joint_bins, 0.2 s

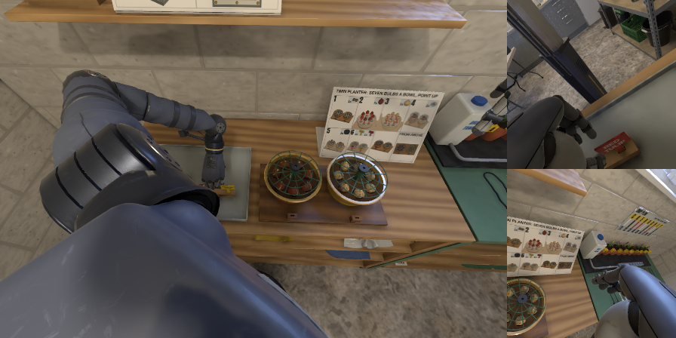R joints 98 20 -70 97 -116 102 -111, 553 -28 539, 0 0 -100, 100 0 0, 96, tips 15 -12 123, 21 106 124, 4 106 125, -13 107 122, -28 104 102. L joints 15 78 -57 97 102 -76 -128, 233 424 96, -7 6 -100, 72 70 -1, 11, tips 15 -28 124, 15 -65 125, 6 -44 74, -10 -40 66, -21 -39 60. Torso joints 924. Base. Head 46 57. Camera 98 51 762, 37 39 -84, 73 -69 0

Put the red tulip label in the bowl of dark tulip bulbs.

128 128 128 129 128 128 128 255 128 128 128 128 128 128 128 128 128 128 128 128 128 128 128 136 124 115 121 128 132 125 30 128 128 128 128 128 128 128 128 128 128 128 128 128 128 128 128 128 128 128 128 128
